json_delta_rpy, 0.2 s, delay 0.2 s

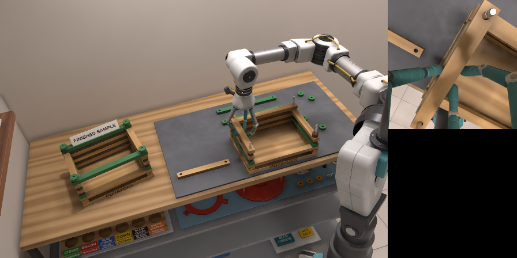R 511 -61 139, 4 1 -100, -54 -84 -2, 28, tips 0 -23 200, 16 11 199, -15 11 199. Base. Camera -151 800 1144, 55 -50 -66, -74 -67 -11

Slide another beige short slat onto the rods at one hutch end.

{"arm": {"grip": 0.17, "thumb": {"thumb_x": 0.0, "thumb_y": -3.4, "thumb_z": 0.2}, "index": {"index_x": 2.1, "index_y": 1.3, "index_z": -0.3}, "middle": {"middle_x": -2.2, "middle_y": 2.2, "middle_z": -0.2}}}
